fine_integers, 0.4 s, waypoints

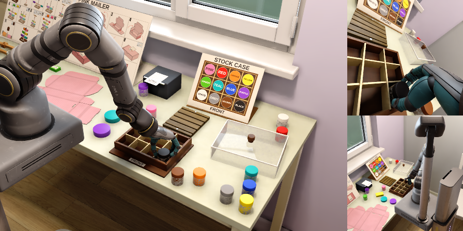R 351 -258 51, -1 1 -100, 76 -65 -2, 38, tips 13 13 104, 18 64 105, 3 63 105. Base. Camera -404 -874 894, 64 50 -58, 62 -78 2
35127,-25808,5056,-28398,-13053,12,3786,1287,1304,10448,1772,6357,10534,315,6342,10546,0,0,0

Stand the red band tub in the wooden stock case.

37472,-26953,8604,-28396,-13057,12,6032,1284,232,10451,1773,7516,10538,315,7593,10548,6,-1,-4
